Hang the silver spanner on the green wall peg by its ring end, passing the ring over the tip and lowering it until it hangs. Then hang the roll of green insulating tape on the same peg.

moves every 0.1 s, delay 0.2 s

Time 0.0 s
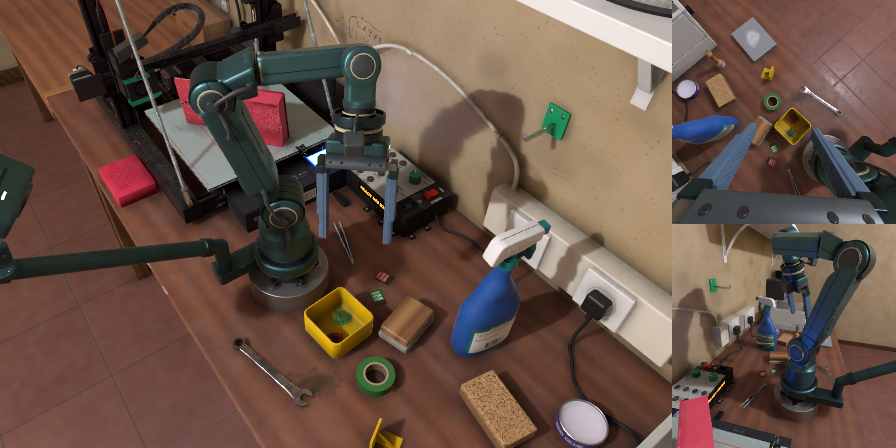C546 R509642383499593464402506519080

hold
R498503498501503499500
R495507496502509497500
R488515491505520494500
R480524486508532491460
R473531482510542489460
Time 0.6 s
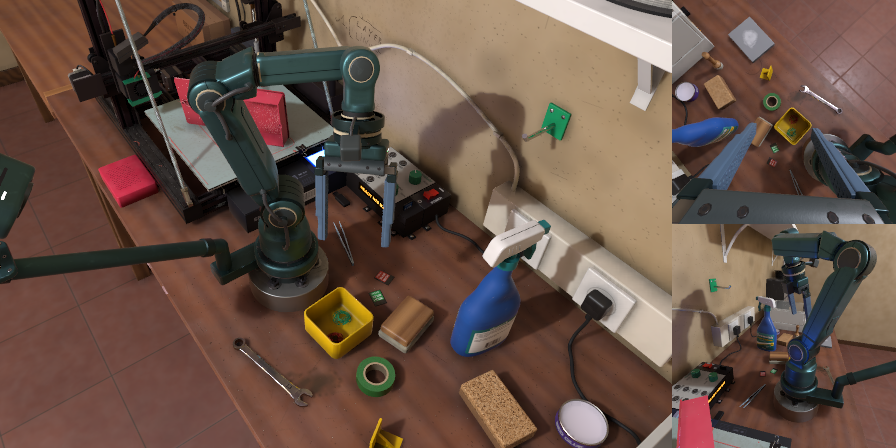C546 R508643382499594465403508523080

R469536481510547487486
R467538481509551487500
R465540482509553487500
R463542483509556487500
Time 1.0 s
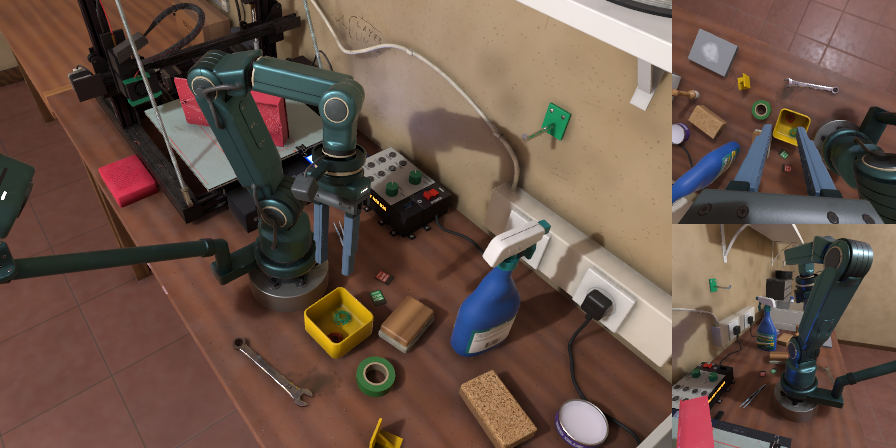C546 R500653377497597476423514563036

R461544485508558486500
R459545488507559487500
R457546491507560487500
R456546495506559488500
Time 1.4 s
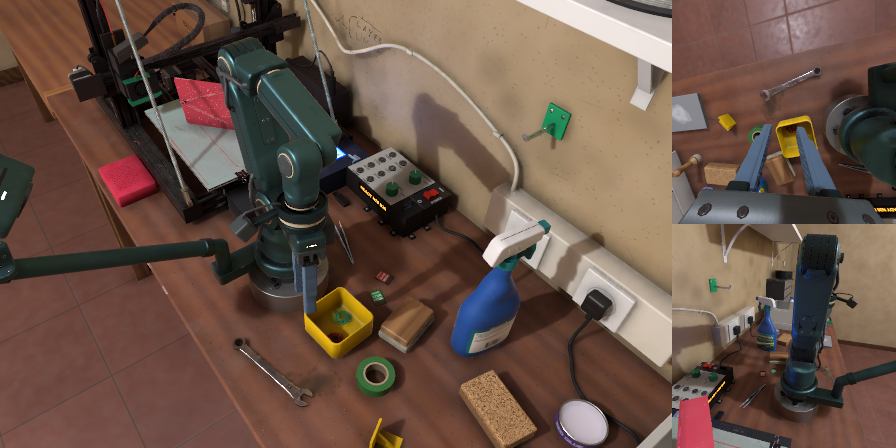C546 R489666371501599487474513596036

R457546498506557489500
R461542500505552490500
R469534501503541493500
R478524502502529496500
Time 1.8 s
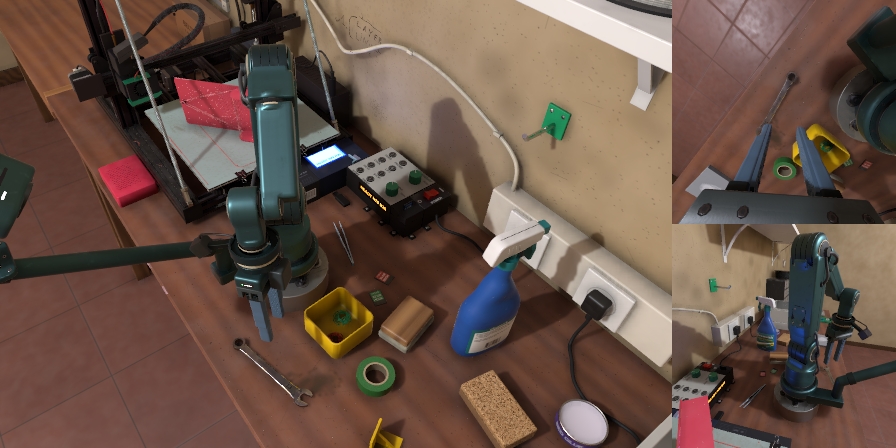C546 R476680369508599491537505593036

R487514501501516498500
hold
hold
hold
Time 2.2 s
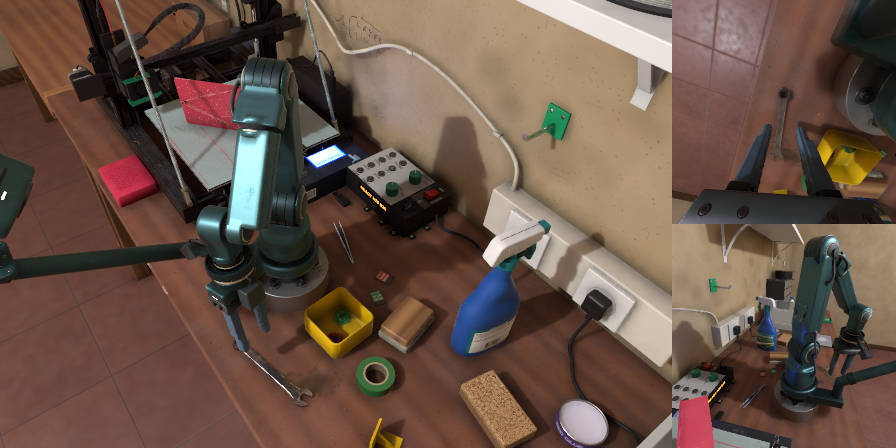C546 R469688370511599491564500577036

hold
R501509499
R502519497
R503530495
R503535494
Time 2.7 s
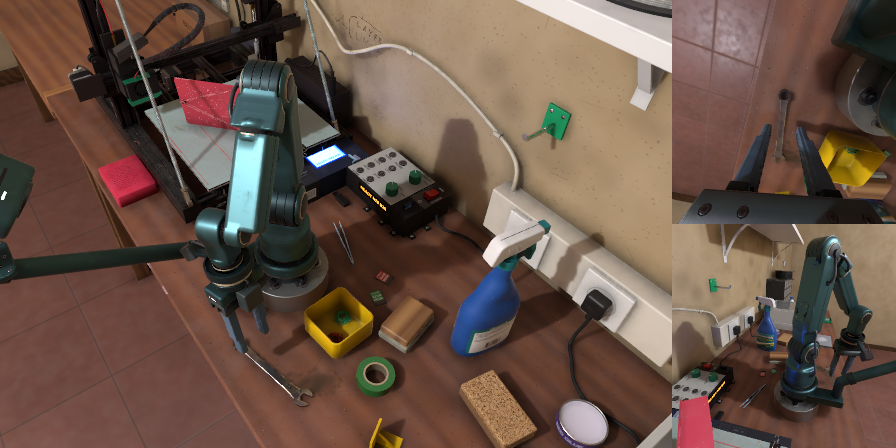C546 R469689369511599491565500576036

R503532495
R502524497
R501514499
hold
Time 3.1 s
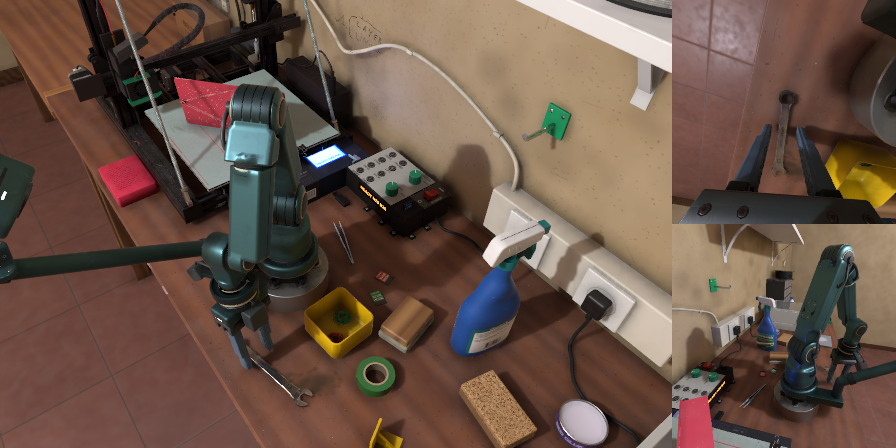C546 R470699368511599491565500576036

hold
hold
hold
R500500500500501500464
hold
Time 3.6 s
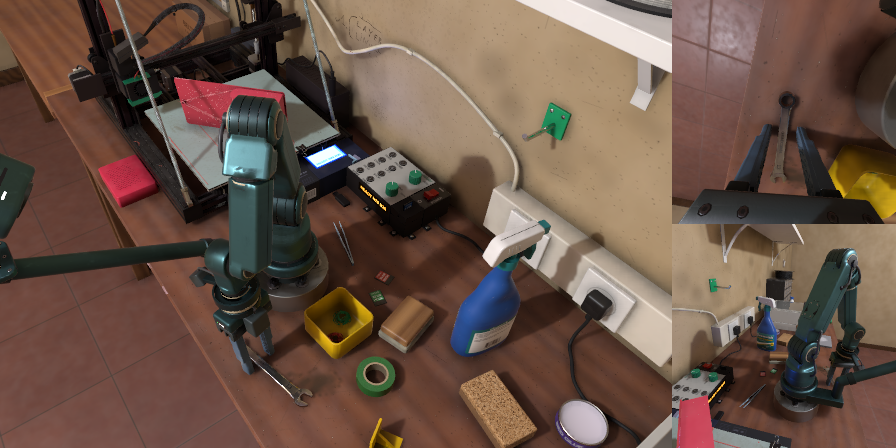C546 R470702368511599491565500576036

hold
hold
R500496500
R500489500
R501476499
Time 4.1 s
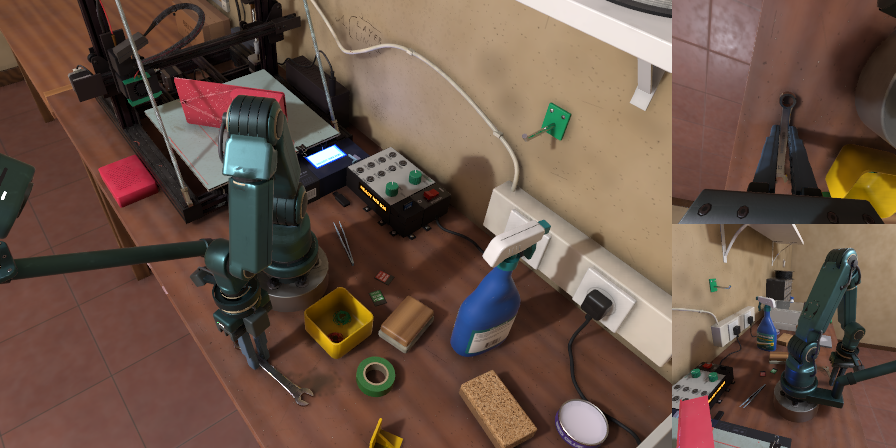C546 R470702368510599491565500576012

R501459499
R507448500502503498500
R516443503505507496500
R530447507509513494500
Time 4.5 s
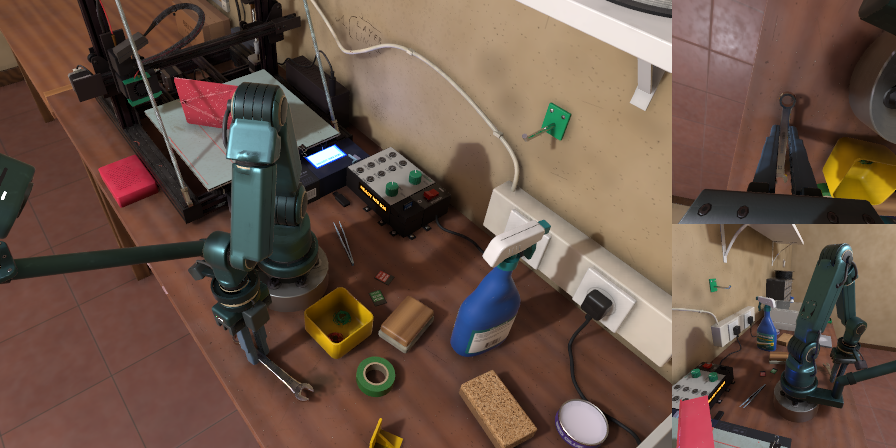C546 R470696367511599491565500576012

R545454510513519491500
R557461514517523489500
R565466518520526488500
R568468522522528489500
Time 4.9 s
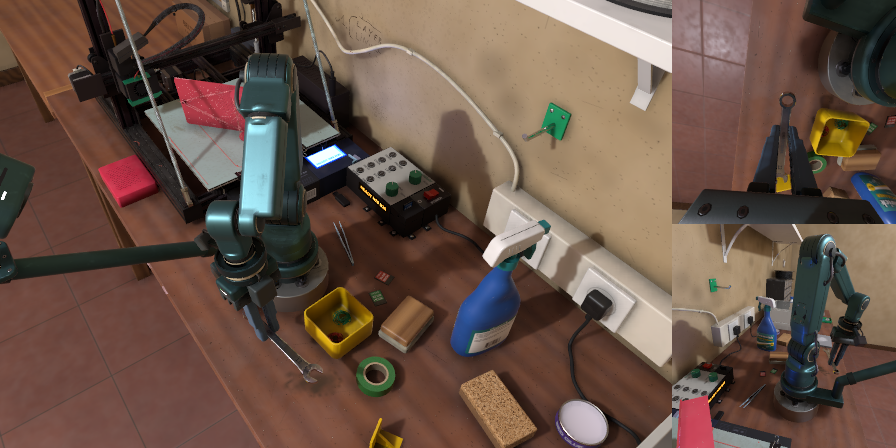C546 R477679369515599496573492568012

R569469526523529490500
R568469530525529491500
R567469534526529492500
R565468538527530492500
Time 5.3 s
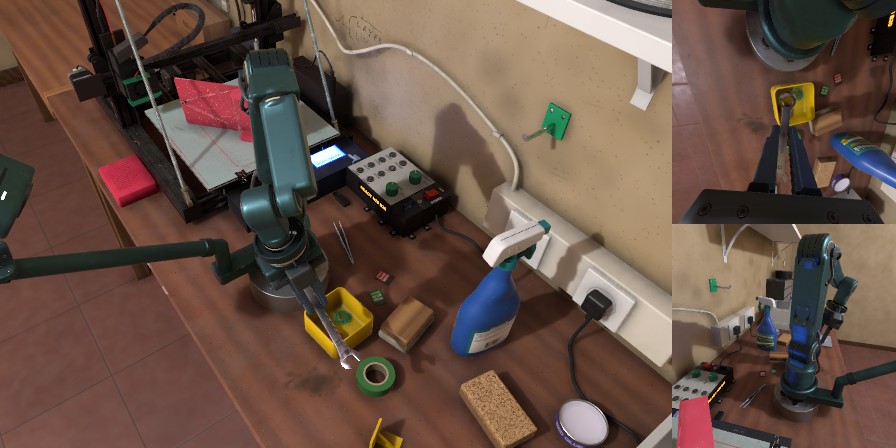C546 R497669374527596511587471540012

R563467541528530493500
R561465544530530494500
R559462546531529495500
R558460547532528495500
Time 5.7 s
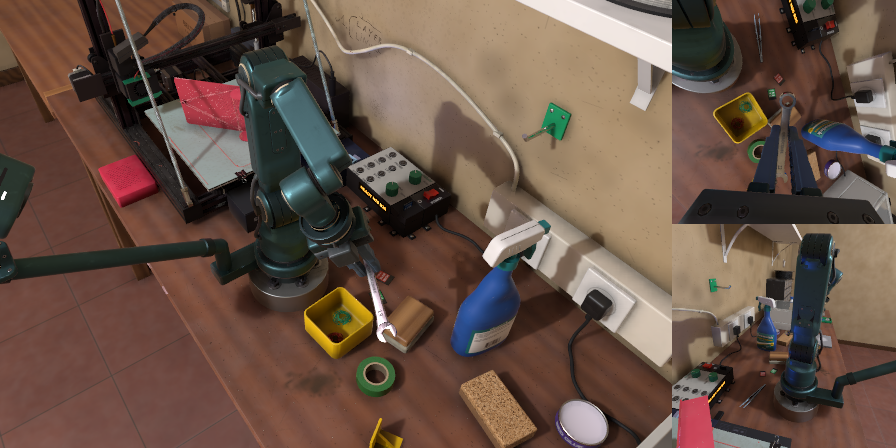C546 R517659385540588526591458502012

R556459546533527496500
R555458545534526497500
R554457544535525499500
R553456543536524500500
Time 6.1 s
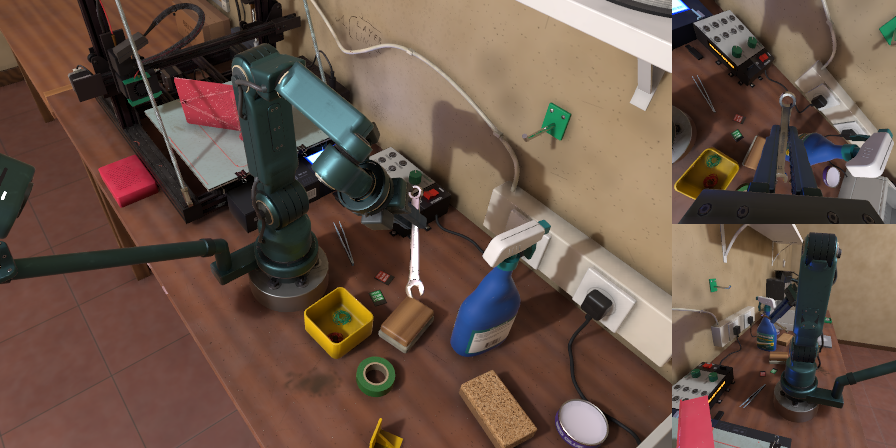C546 R535648399553576538584460462012

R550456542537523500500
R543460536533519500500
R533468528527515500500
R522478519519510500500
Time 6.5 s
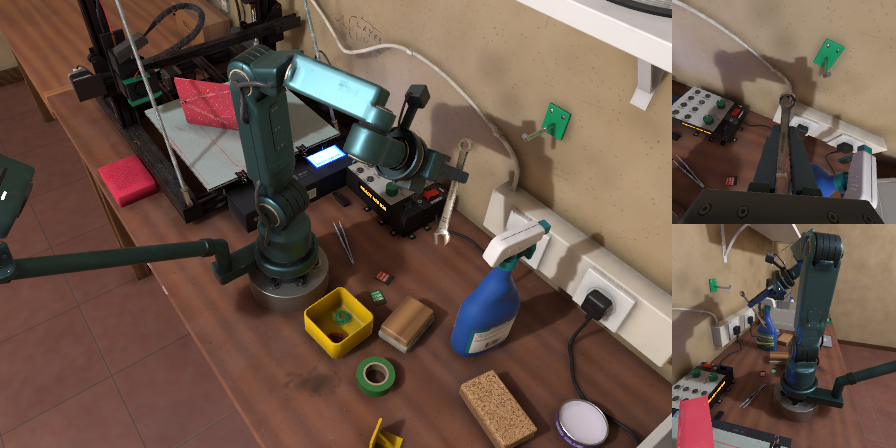C546 R551635412565560548569480431012

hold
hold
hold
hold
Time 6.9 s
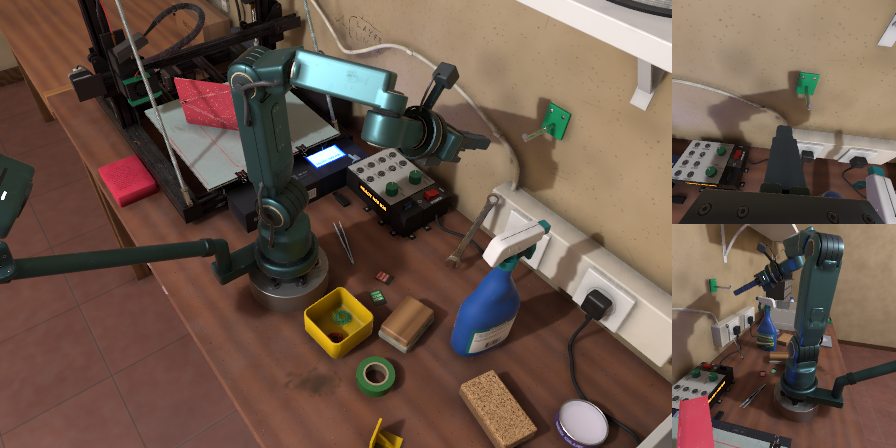C546 R559626420571548552560499420000

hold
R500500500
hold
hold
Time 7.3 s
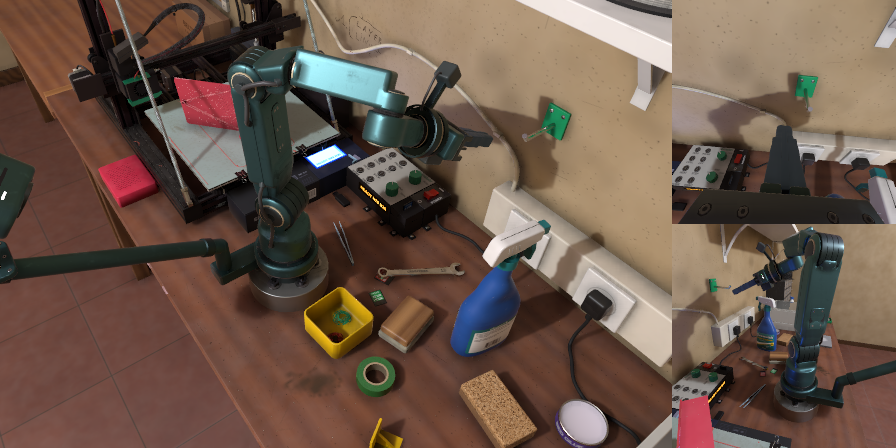C546 R560626420572547552559500419000

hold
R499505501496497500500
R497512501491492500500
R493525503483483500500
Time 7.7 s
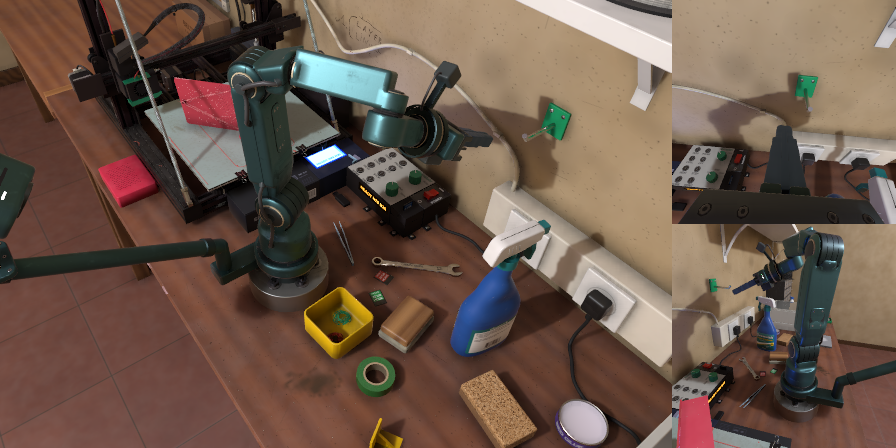C546 R560626420572547552559500419000

R490536504475475500500
R487545504470467499500
R485550503467463499526
R484551502468459499500
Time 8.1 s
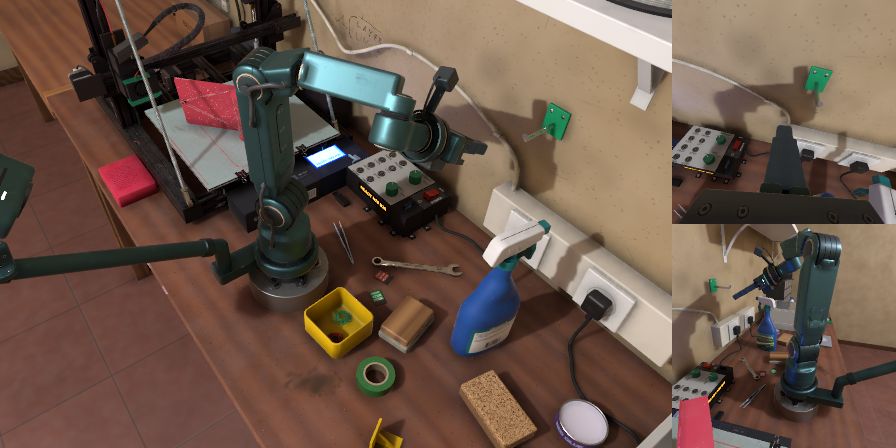C546 R558632421564554554569489429000

R483551501469458499500
R483550500471456499500
R483549498473455499500
R483547497475454499500
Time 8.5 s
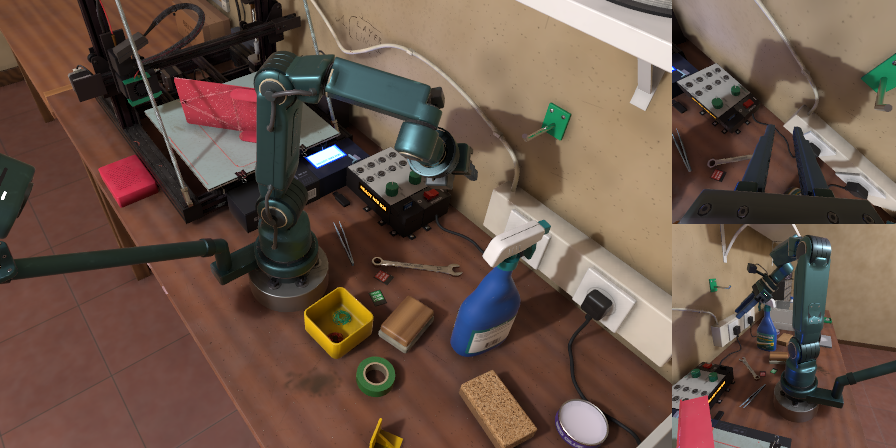C546 R554648422542573554590469470026

R483546496477454500500
R483545496479453501500
R483545495481452502500
R484544494483451503500
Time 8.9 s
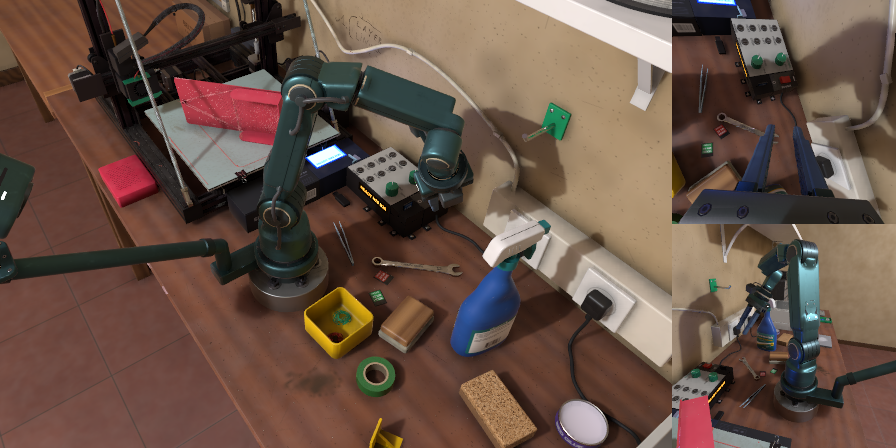C546 R549663421518587546591467525026

R484543493485451504500
R485541493487452504500
R486538493489454505500
R488531495491462505500
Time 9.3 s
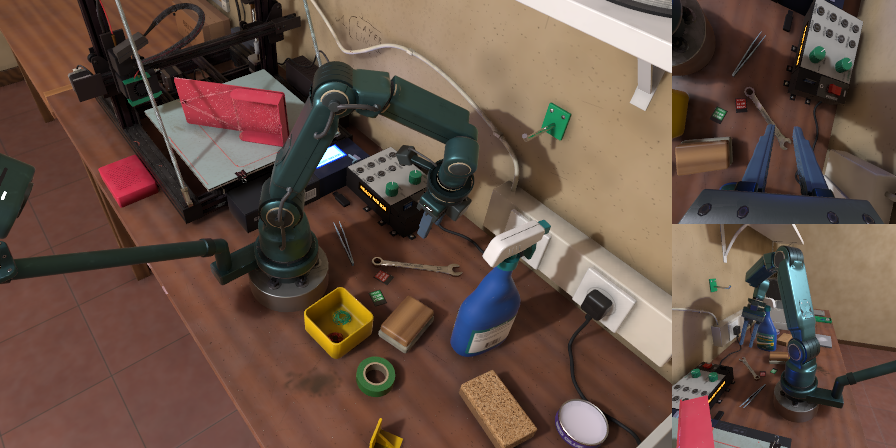C546 R543677420495595531566479572026

R491523496494472504500
R495513497496483502500
hold
R499502499
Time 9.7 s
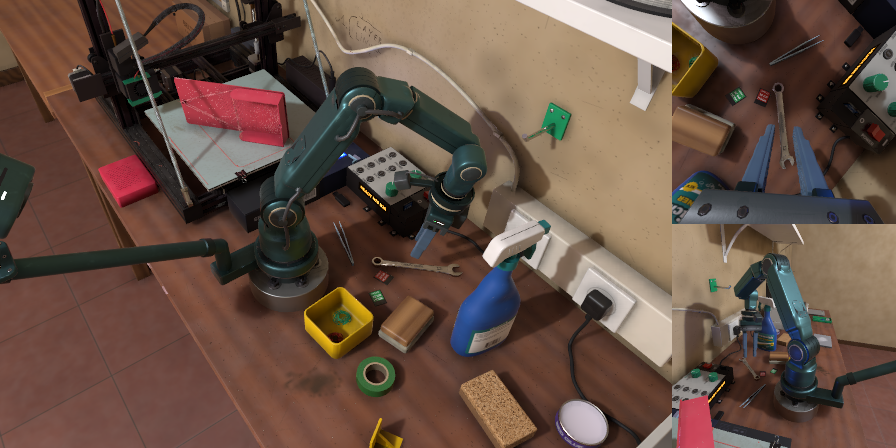C546 R539687418480597515529491595026

hold
hold
hold
R499508502
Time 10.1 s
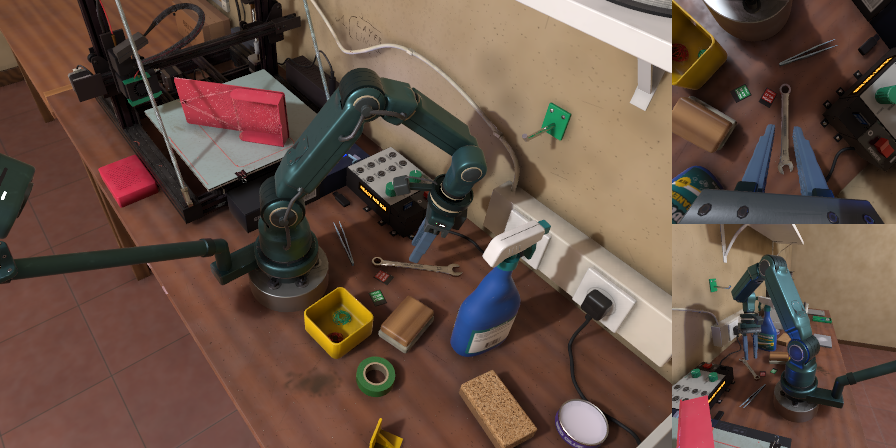C546 R539689417478597512522493597026

R498517503
R496527505
R495532505
R495528505
R496521503
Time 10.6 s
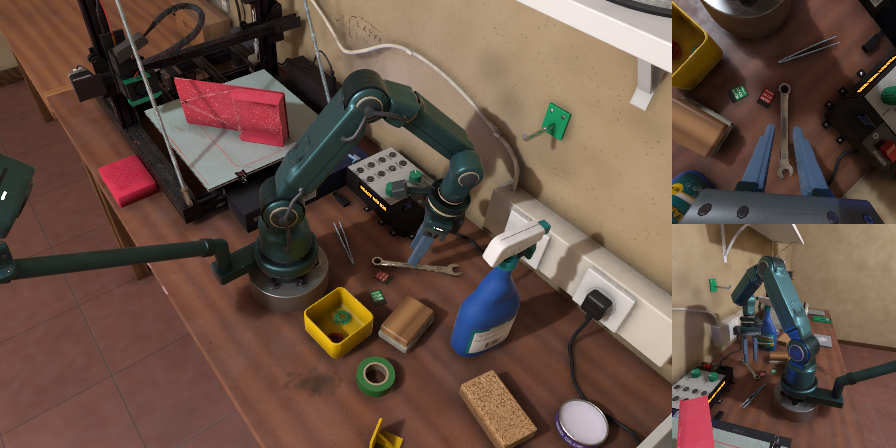C546 R538693418478597512522493597026

R498512502500501500500
hold
hold
hold
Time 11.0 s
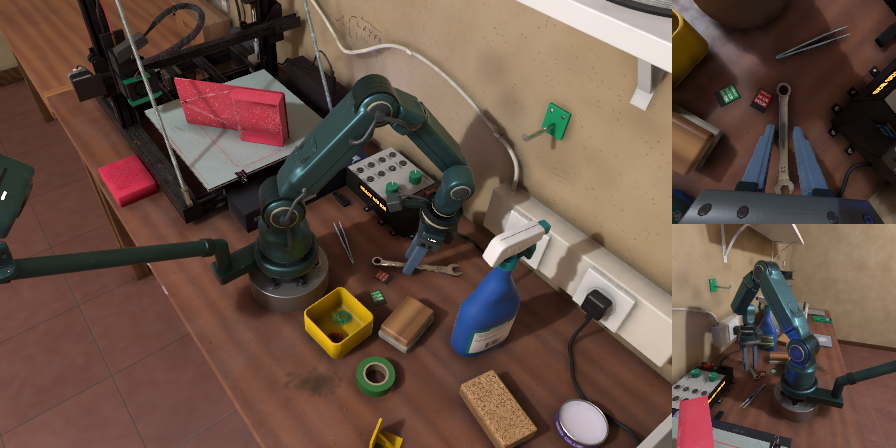C546 R537701419478597512522493597026

hold
R500500500500500500474
hold
hold
hold
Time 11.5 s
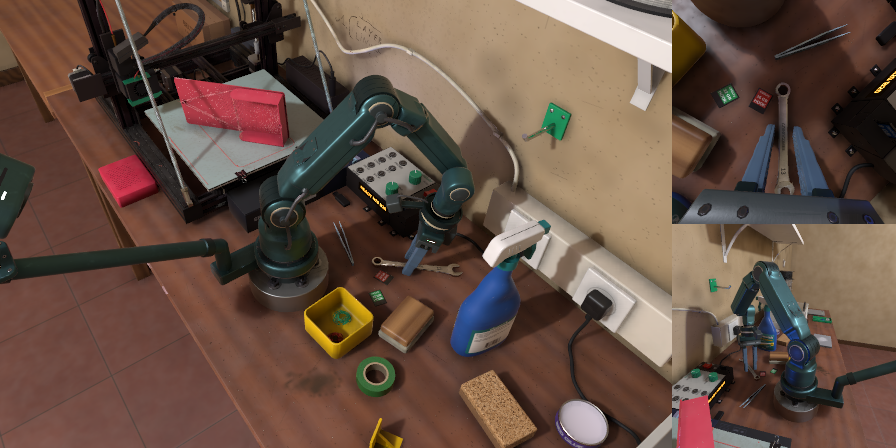C546 R537701419478597512523493597017

R500496500
R500489500
R500476500
R500460500501502500500
R502450499503507499500
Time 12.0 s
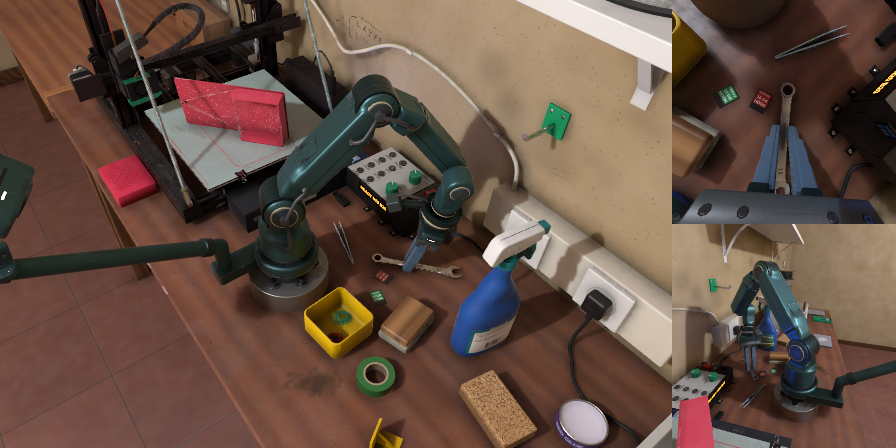C546 R537700419478597512523493597012

R503446498506516498500
R505450497509527497500
R508455497512536496500
R510460498515542496500
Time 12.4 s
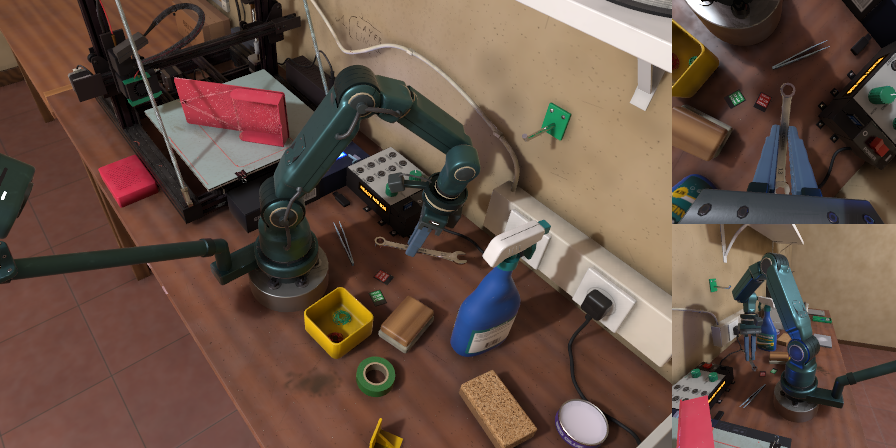C546 R537687419480597516529490595012

R512462499516545496500
R513462500517546497500
R514462501519547498500
R514461502520546499500
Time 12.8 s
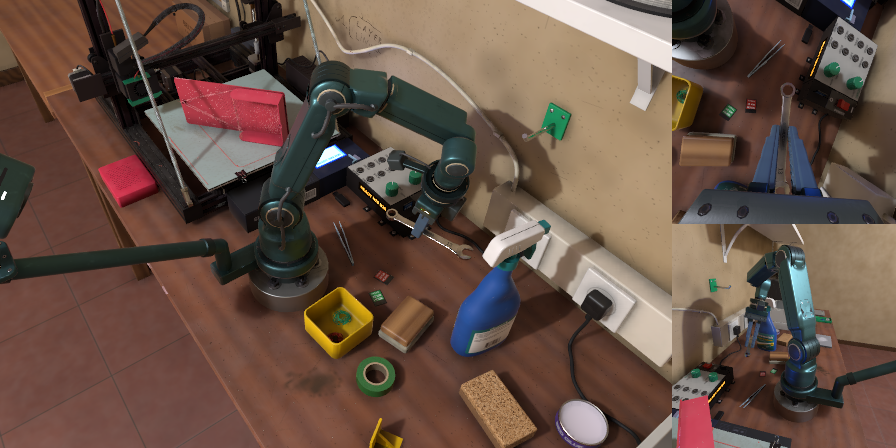C546 R540673419495594535564476573012

R514460502522545500500
R514459501524544500500
R514459499526543500500
R514458497527541501500
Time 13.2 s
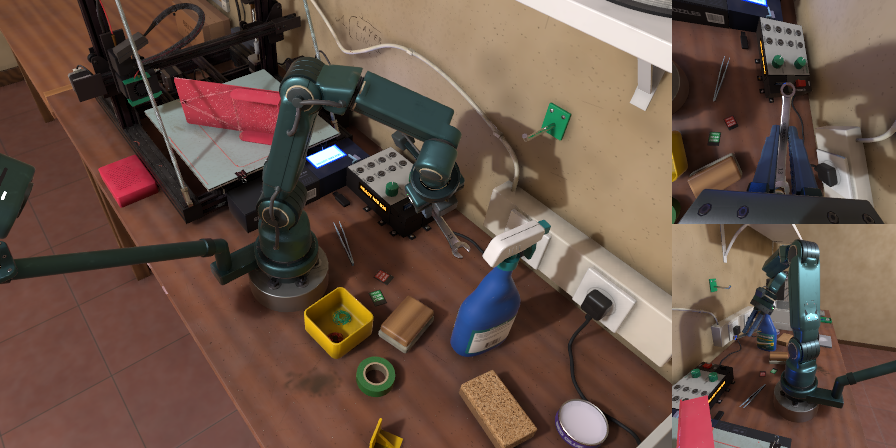C546 R544661419519584550589464527012

R514457496528540501500
R513457496530538501500
R513457496532537501500
R512457495533535501500
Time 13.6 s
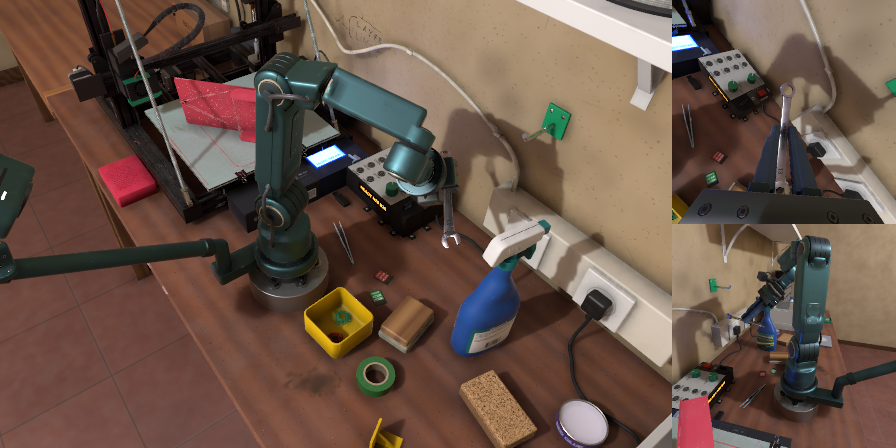C546 R549648418544569558590464475012

R512458493533532501500
R510463493530527500500
R507471494524521499500
R505480496516514499500
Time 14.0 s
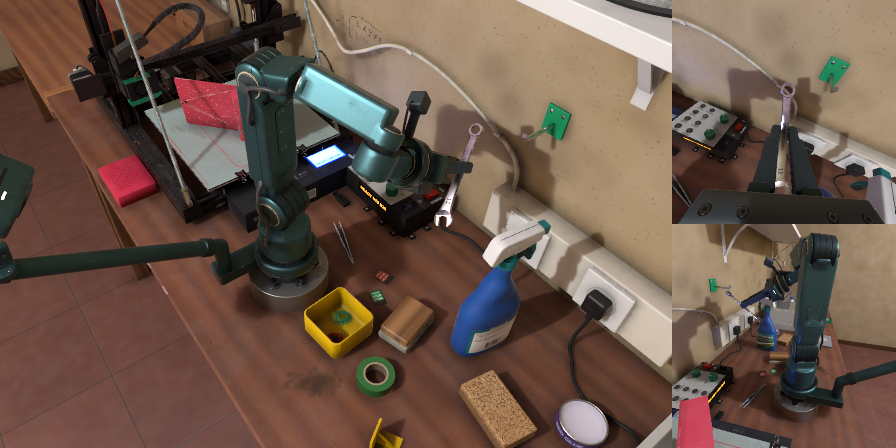C546 R553635417566549557572482433012

hold
R501495499
hold
hold
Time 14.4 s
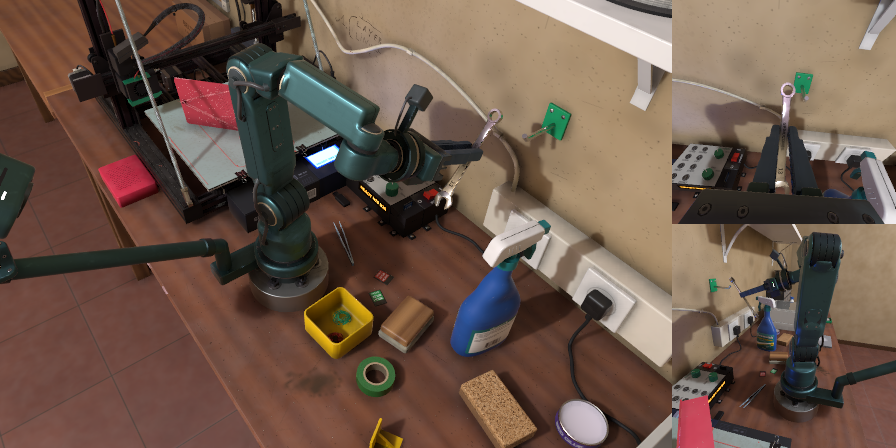C546 R554627415576537553558498418012

hold
R507502495498500503500
R515505490496500505500
R522509486495500508500
R525511485494500508500
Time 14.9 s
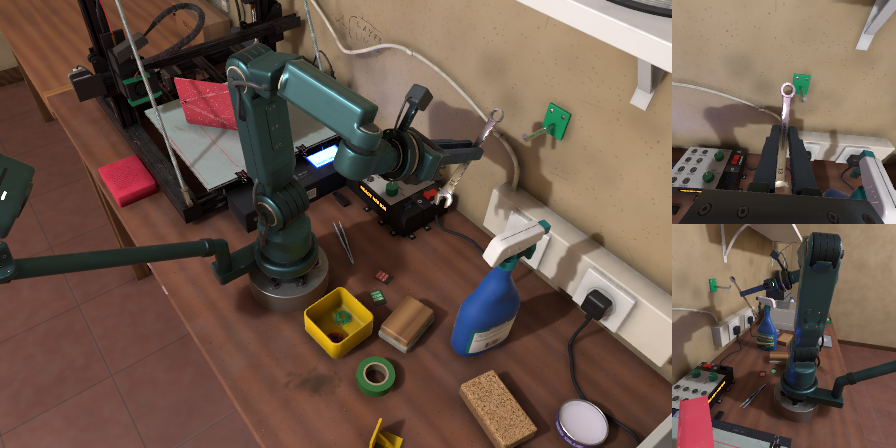C546 R555627415577537553557498418012

R521512490
R516512496497501503500
R512511502
R510511505500500500500
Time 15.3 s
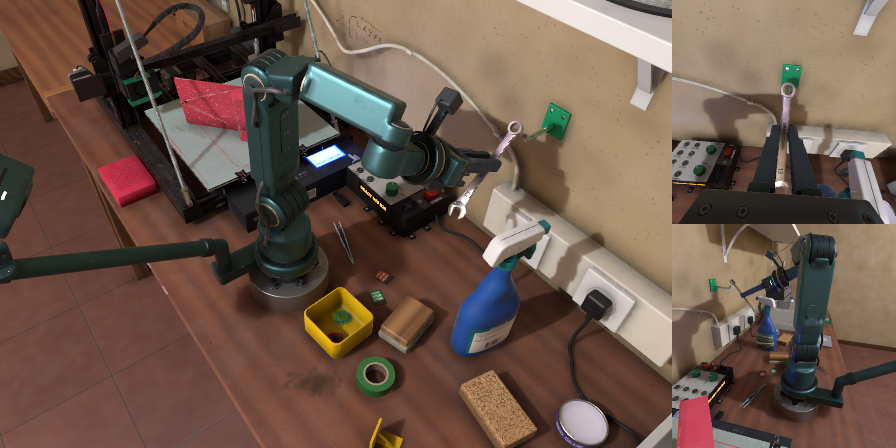C546 R562630411573546551558499418012

R509510507502500497500
R508510506504500494500
R508509506507500491500
R508509506509500488500
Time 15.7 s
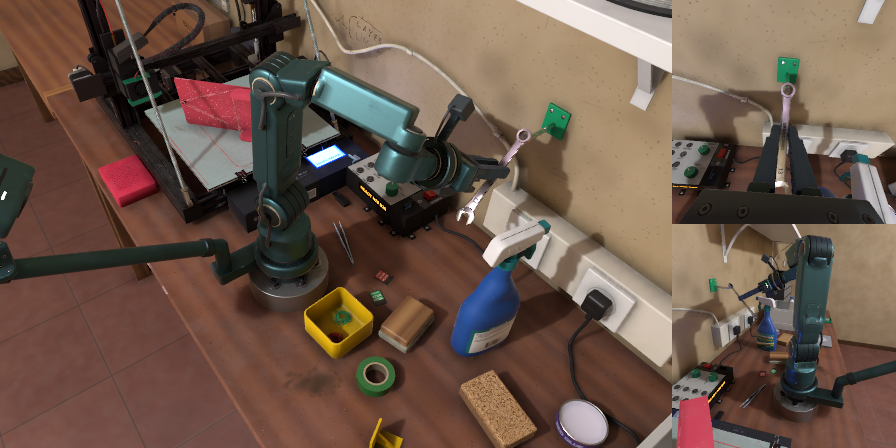C546 R565633412573546550557498418012

R509507507510500486500
R509507507511500485500
R510506507512500484500
R510505506512500483500
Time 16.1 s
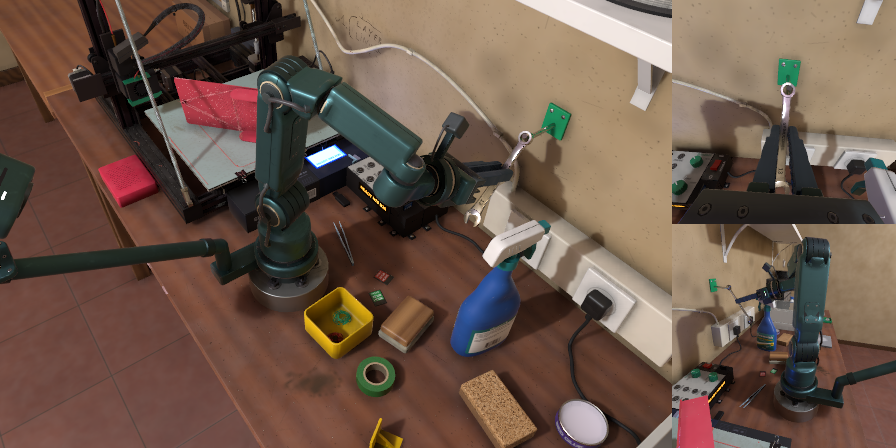C546 R568636414578533554557499418012

R510504506512500483500
R510503506512500483500
R511503507511500484500
R511502507511501485500
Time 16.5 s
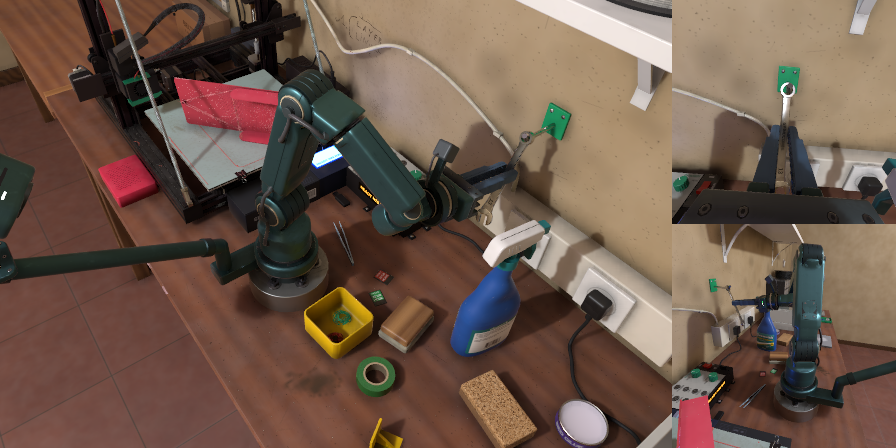C546 R571638416581512557557500418012

R512502508508501488500
R513501509505501492500
R514501510
R514501510
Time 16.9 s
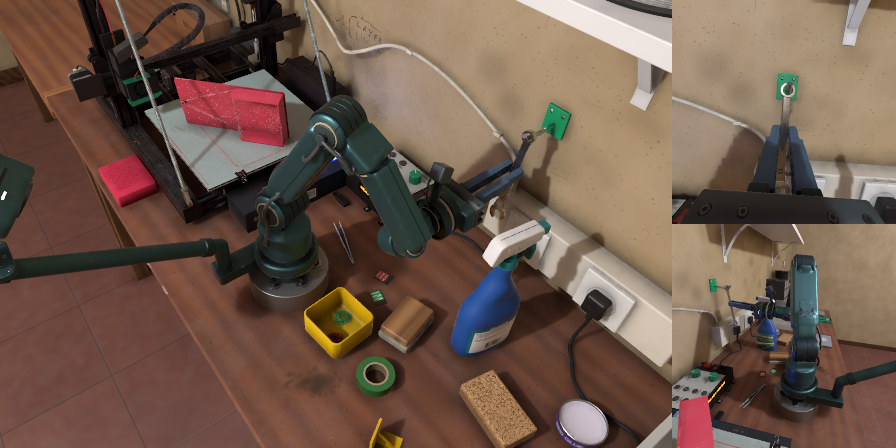C546 R574639418582492557557500418012

R510502508
R506502505
R503502502
hold
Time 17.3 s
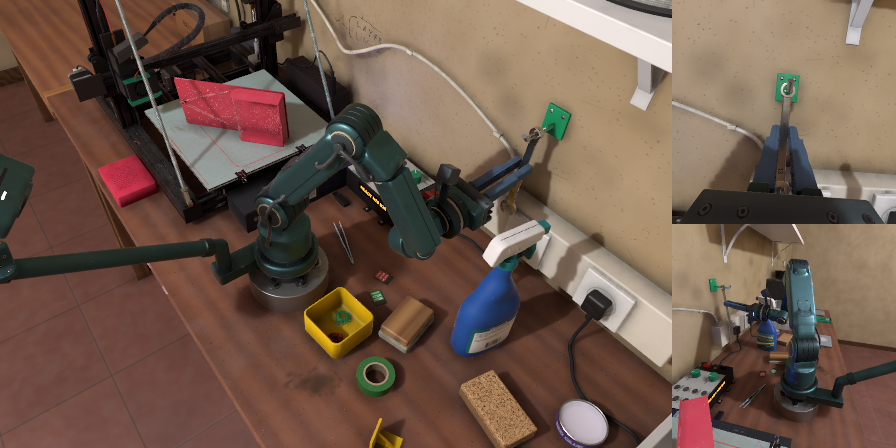C546 R579639421582488556557499418012

hold
hold
R500501501500500500522
hold
hold
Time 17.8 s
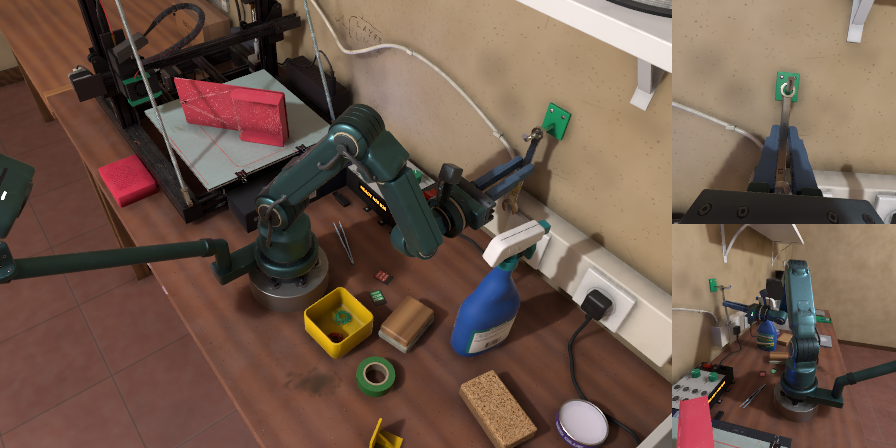C546 R579640422582487556556499417012

hold
R497500498
R493500494
R484502490498499500500
R473504487493499501500
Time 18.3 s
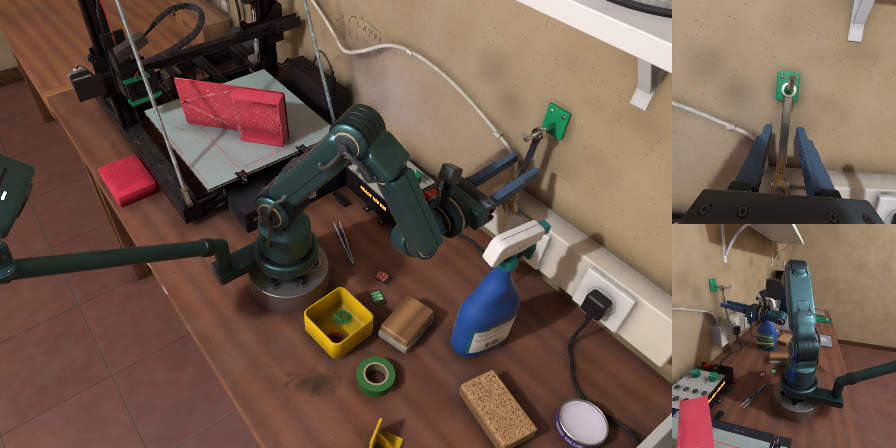C546 R579640422582487556556500417034

R465510489485499501500
R460517493474498501500
R459524496464496499500
R460528494456495498500
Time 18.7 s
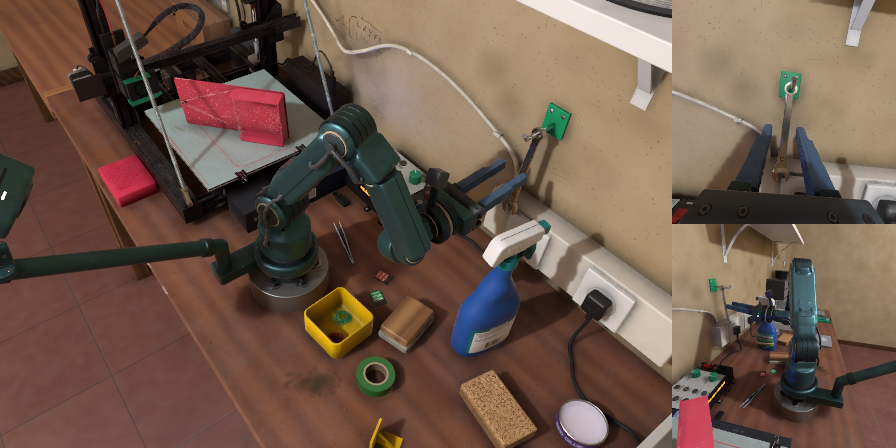C546 R572641419582491557557495418034

R463531488452493496500
R467531479450491495500
R469531471450489495500
R471531465450487496500
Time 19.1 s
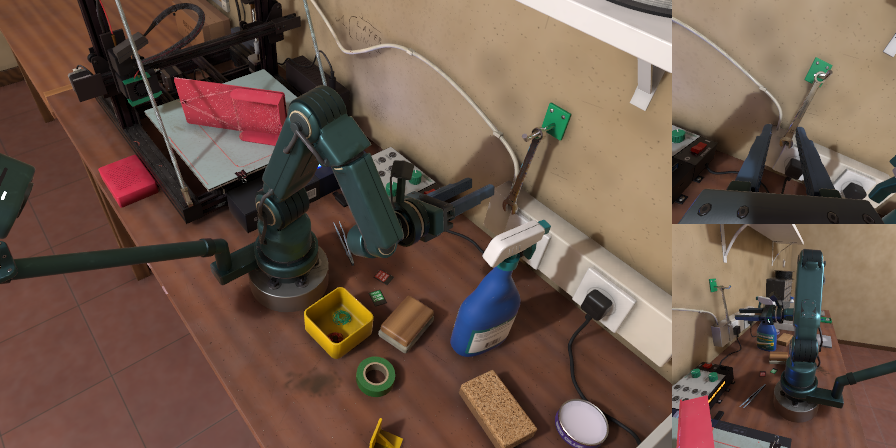C546 R560649417579514559560462429034

R471530461451485498540
R471530460452484499500
R470529460452482500500
R469527461453480501500
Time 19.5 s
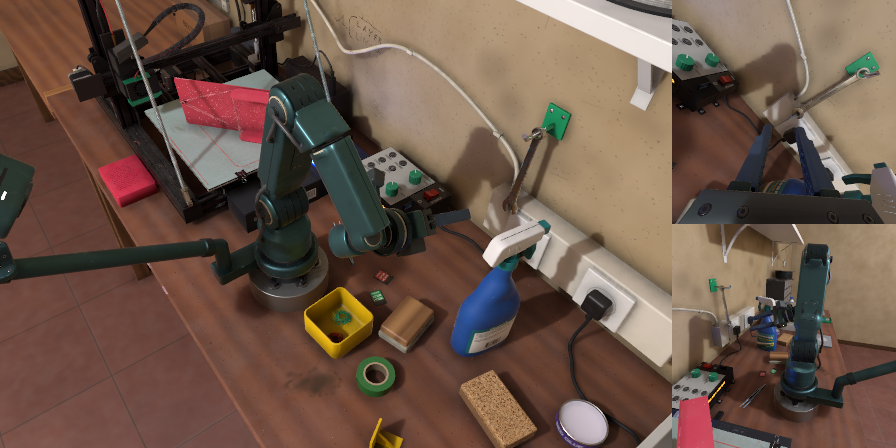C546 R551658407573541554564430467046

R468524461454478503500
R468521460455477504500
R468520458457476505500
R467519456458475506500
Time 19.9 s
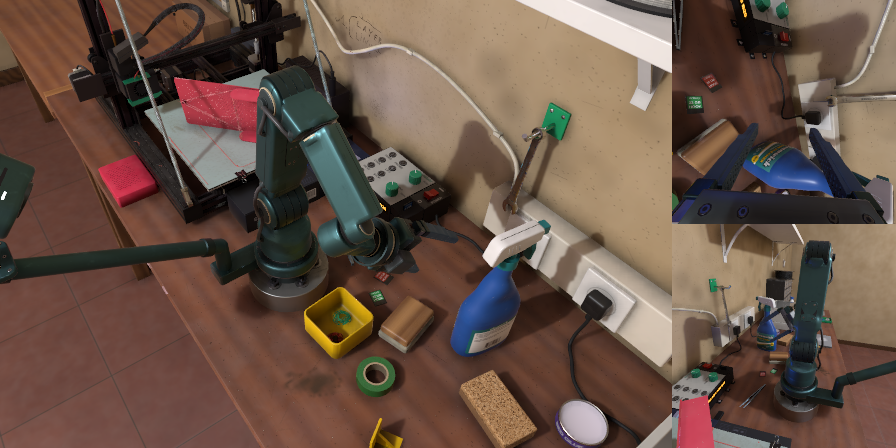C546 R541667395563566540565426518074

R466521453459474508500
R464525451461473511500
R463530451463472513500
R463535452466472515500
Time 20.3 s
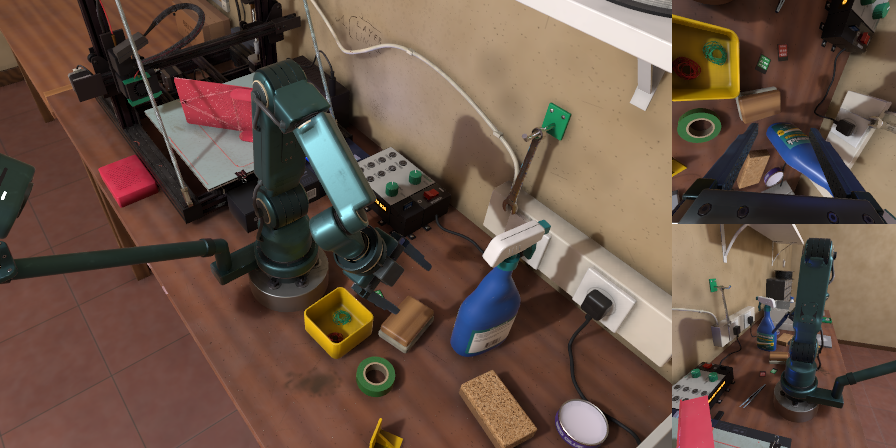C546 R531673382551584521558449564074

R467534459472475515500
R474529469479480513500
R482520480486486509500
hold
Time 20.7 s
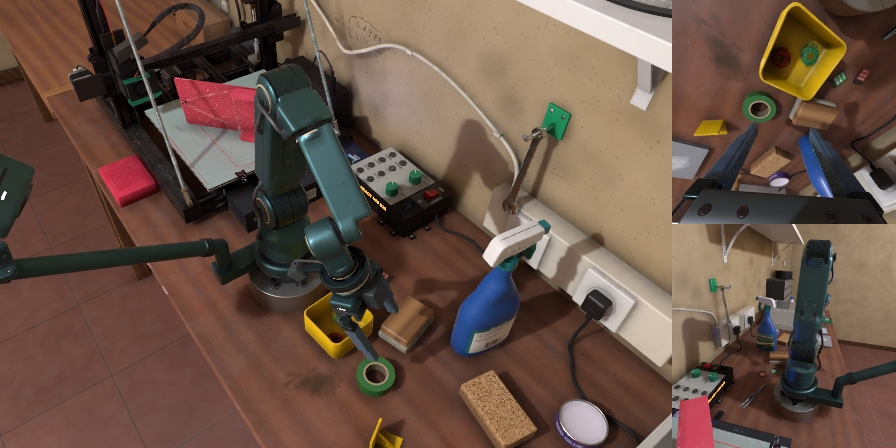C546 R520683367535594500539486591074

hold
hold
hold
hold
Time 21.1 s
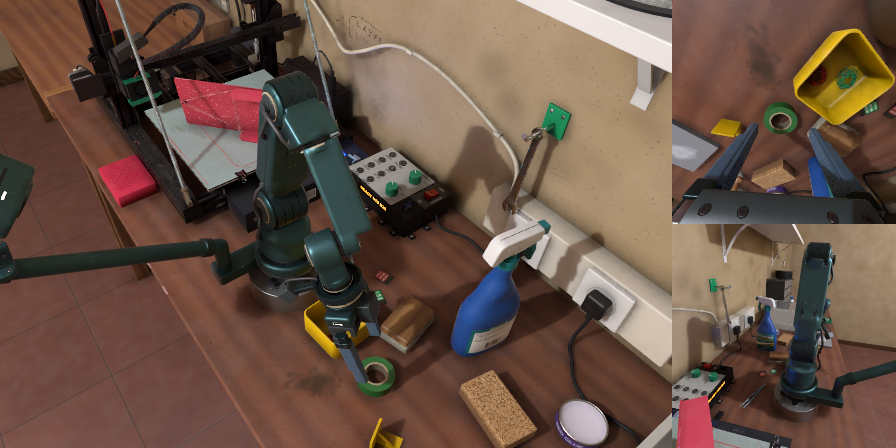C546 R515688362528596492528500596074

R503509498
R506519496
R509529494
R510534494
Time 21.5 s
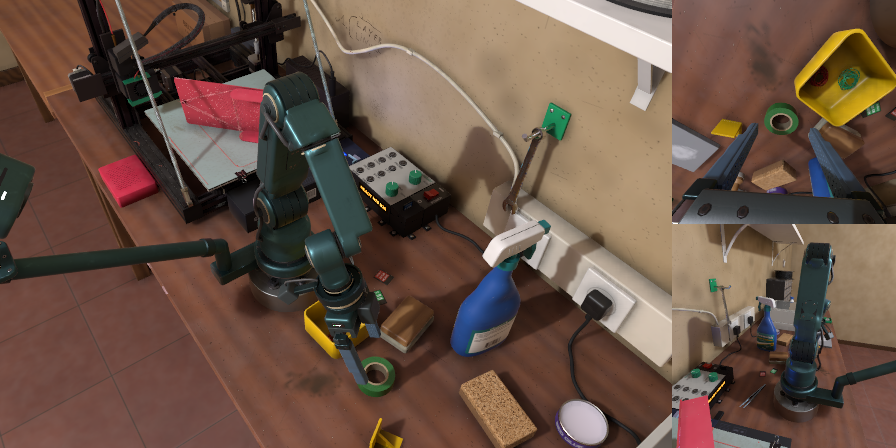C546 R515689362528596492528500596074

R509531495
R506523497
R504513498
R502506499
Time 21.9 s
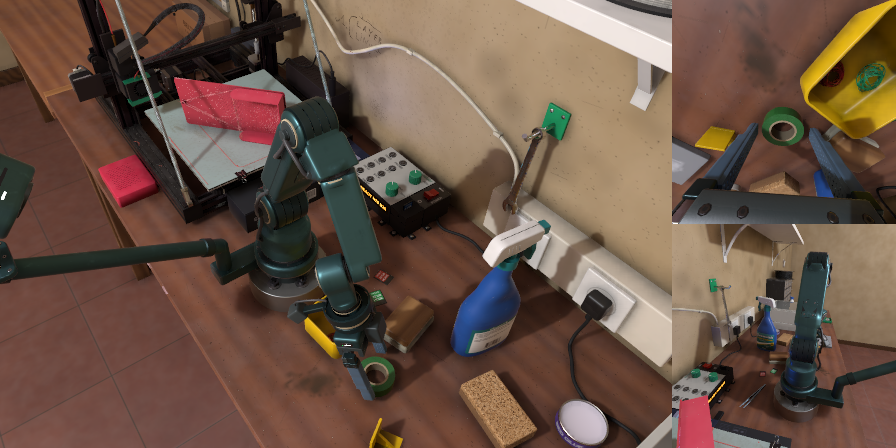C546 R518699360528596492528500596074

hold
hold
hold
R500500500500500500460
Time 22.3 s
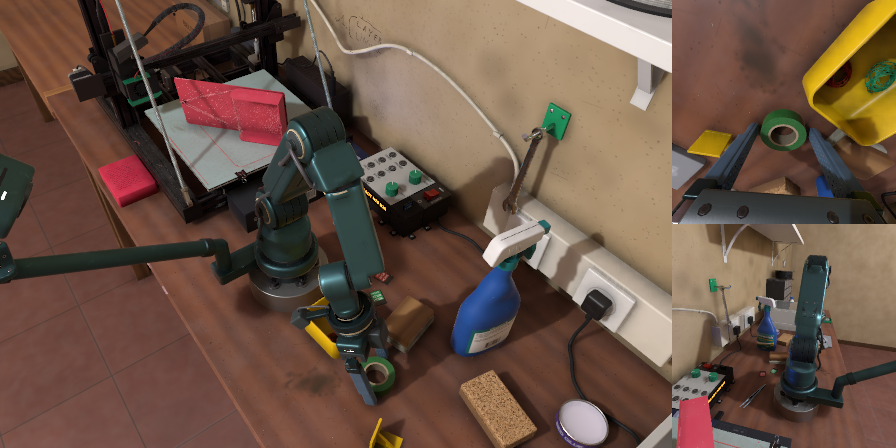C546 R519701359528596492528500596074

R500500500500500500460
R500500500500500500460
R500500500500500500490
R500499500500500500490
R500492500500500500490
R500482500
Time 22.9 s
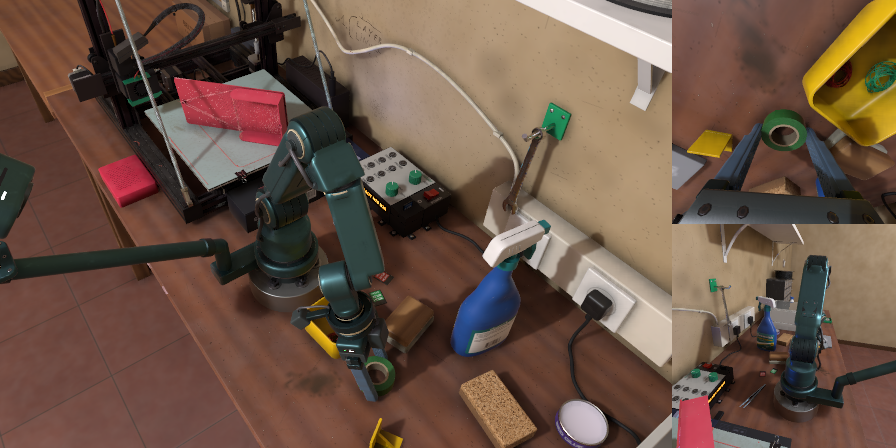C546 R519701359528596492528500596061

R501465501501501500500
R503451503502503499500
R508442511507511497500
R515441521513520496500
